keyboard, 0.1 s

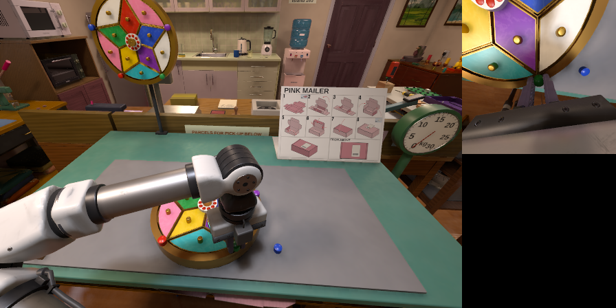R 11 419 239, 0 100 1, 94 0 34, 18. Base. Head 4 35. Camera 1342, 0 57 82, 100 0 0

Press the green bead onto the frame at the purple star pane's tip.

> f3 x18
